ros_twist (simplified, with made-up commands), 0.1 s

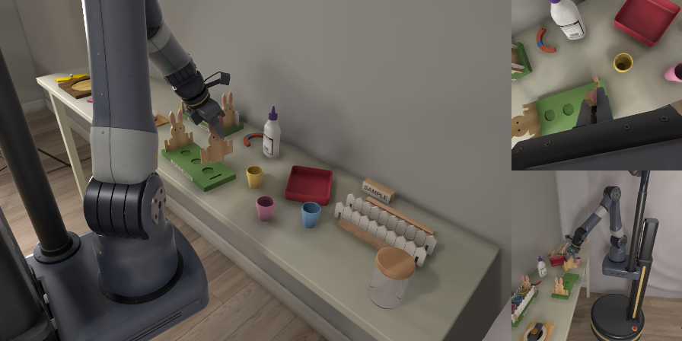R 401 252 1008, 47 0 -88, 2 -100 1, 4. Base. Camera -64 -529 1501, 50 66 -56, 81 -59 2

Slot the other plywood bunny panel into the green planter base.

twist: {linear: {x: -0.007, y: 0.020, z: -0.062}, angular: {x: 0.06, y: 0.03, z: 0.06}}
gripper: {position: 0.000}
cmd_vel: {linear: {x: 0.000, y: 0.000}, angular: {z: 0.00}}
